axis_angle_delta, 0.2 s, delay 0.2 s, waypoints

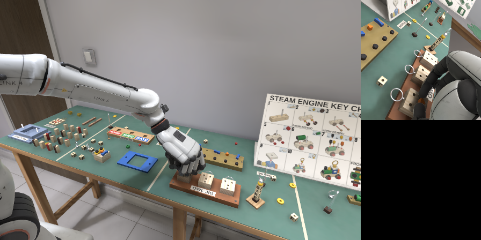R 398 -361 43, -1 -2 -100, -16 -99 2, 4, tips 25 48 154, 26 83 157, 9 64 89, -15 61 79, -31 60 72. Camera -124 -455 530, 87 19 -45, 23 -97 2

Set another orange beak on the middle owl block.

position: 0.5 0.0 2.2; rotation: 0.00 0.00 1.00 6.8; gripper: 0.9; thumb: 0.0 -0.3 0.1; index: -0.1 0.5 0.0; middle: 0.0 -0.2 1.5; ring: 0.0 -0.3 1.1; little: 0.1 -0.3 0.8
